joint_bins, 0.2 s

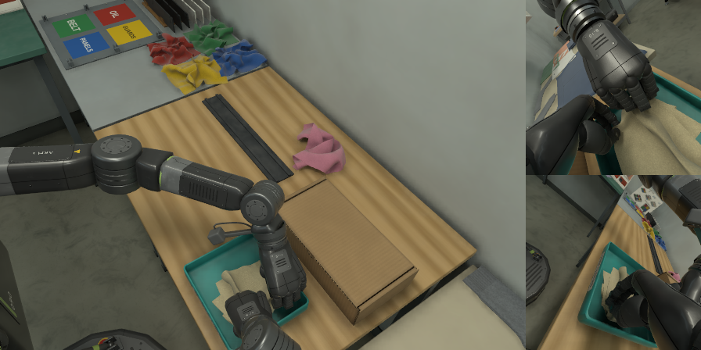R joints 114 67 -127 111 -54 41 118, 414 -232 33, 7 5 -100, 15 99 6, 0, tips 15 52 120, 21 56 125, 3 57 125, -13 52 122, -28 54 110. L joints 86 -16 -82 39 102 -67 -50, 503 -210 35, 1 5 -100, 15 99 5, 0, tips 16 -46 121, 21 -60 125, 4 -55 124, -13 -54 122, -28 -55 110. Torso joints 258. Base. Camera 286 -503 841, 35 55 -76, 84 -54 0

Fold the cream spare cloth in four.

133 127 124 131 113 127 148 0 128 128 128 128 128 128 128 128 128 128 128 128 128 128 128 127 127 131 125 130 126 119 0 128 128 128 128 128 128 128 128 128 128 128 128 128 128 128 128 128 128 128
